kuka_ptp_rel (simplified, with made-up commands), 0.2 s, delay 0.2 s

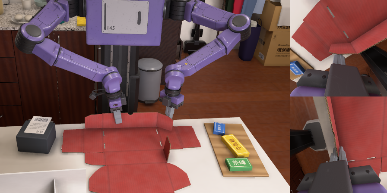R joints 80 29 62 114 -97 -63 19, 339 -29 46, 0 18 -98, 100 3 0, 7. L joints 89 53 53 124 -94 -71 51, 346 193 61, 0 0 -100, -72 -69 0, 0. Torso joints 833. Base. Camera 1526 -123 873, -85 15 -51, 13 99 7

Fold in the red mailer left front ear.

R: PTP_REL {A1 -0.12, A2 -0.12, A3 -0.04, A4 -0.12, A5 -0.15, A6 0.03, A7 0.08}
R: GRIP(0.3)
L: PTP_REL {A1 -1.58, A2 -4.62, A3 2.37, A4 -3.19, A5 1.75, A6 -0.93, A7 -5.56}
L: GRIP(0.3)
SET_torso({t1 1.0})
